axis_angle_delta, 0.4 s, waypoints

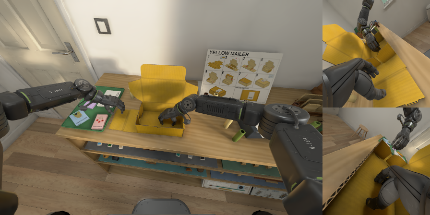R 510 -36 14, 0 1 -100, 19 98 1, 47, tips 13 11 104, 17 68 105, 3 72 105, -10 74 102, -23 75 91. L 547 239 69, 2 -11 -99, -11 99 -11, 40, tips 13 -13 105, 18 -65 106, 4 -66 106, -11 -66 102, -23 -68 92. Base. Head 0 49. Camera 129 1 583, 66 0 -75, 0 -100 0

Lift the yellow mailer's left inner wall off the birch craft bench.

right position: -0.1 -0.1 -1.1; rotation: -0.72 0.66 0.21 0.5; gripper: 5.3; thumb: 0.0 -0.4 0.0; index: 0.0 0.4 0.0; middle: 0.0 0.1 0.0; ring: 0.0 0.0 0.0; little: 0.0 0.1 0.0
left position: -0.1 2.4 -3.9; rotation: 0.98 0.11 -0.19 2.0; gripper: 4.0; thumb: 0.0 0.0 0.0; index: 0.0 0.0 0.0; ring: 0.0 0.0 0.0; little: 0.0 0.1 0.0
base: 0.0 0.0 0.0
head: -0.1 -0.2
